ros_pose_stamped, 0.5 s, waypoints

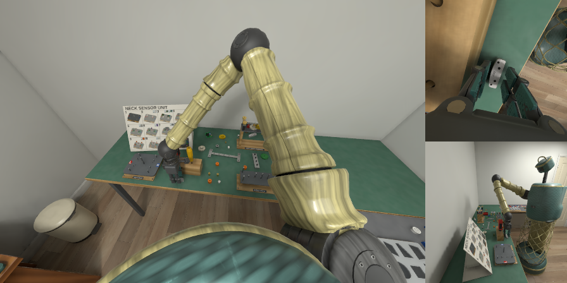R 601 -31 31, 0 0 -100, -89 45 0, 33. Base. Head -24 44. Camera 125 -34 725, 66 -30 -69, -41 -91 0
pose: {position: {x: 0.6012, y: -0.0314, z: 0.0309}, orientation: {x: 0.524, y: -0.852, z: -0.001, w: 0.002}}
gripper: {position: 0.0334}
base: {forward: 0.0000, left: 0.0000, turn_left: 0.000}
head: {pan: -0.426, tilt: 0.766}

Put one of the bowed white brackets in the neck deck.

pose: {position: {x: 0.6015, y: -0.0313, z: 0.0210}, orientation: {x: 0.524, y: -0.852, z: 0.000, w: 0.002}}
